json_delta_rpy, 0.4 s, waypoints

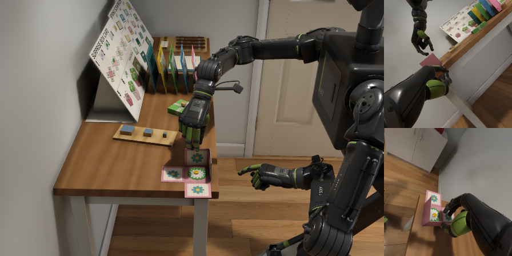R 463 -4 893, 3 4 -100, 39 92 5, 23, tips 16 28 124, 24 66 126, 6 66 125, -10 40 66, -21 39 60. L 278 32 755, 49 -19 -85, -80 30 -53, 0, tips 33 -78 95, 29 -109 122, 5 -40 64, -10 -38 58, -22 -37 55. Base. Camera 483 1108 1626, 0 -85 -52, -100 -1 2

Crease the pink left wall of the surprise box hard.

{"right": {"position": {"x": -16.2, "y": 6.8, "z": -0.6}, "rotation": {"roll": 1.3, "pitch": 0.4, "yaw": -25.8}, "grip": 0.25, "thumb": {"thumb_x": 0.0, "thumb_y": 0.1, "thumb_z": 0.0}, "index": {"index_x": -0.1, "index_y": 0.2, "index_z": -0.1}, "middle": {"middle_x": 0.0, "middle_y": -0.1, "middle_z": 0.0}, "ring": {"ring_x": -0.1, "ring_y": 0.0, "ring_z": -0.4}, "little": {"little_x": 0.3, "little_y": 0.0, "little_z": 0.0}}, "left": {"position": {"x": 0.1, "y": 0.1, "z": -0.1}, "thumb": {"thumb_x": -0.1, "thumb_y": -0.2, "thumb_z": 0.2}, "middle": {"middle_x": 0.0, "middle_y": 0.0, "middle_z": 0.5}, "ring": {"ring_x": -0.1, "ring_y": -0.1, "ring_z": -0.1}, "little": {"little_x": 0.5, "little_y": -0.3, "little_z": 0.2}}}
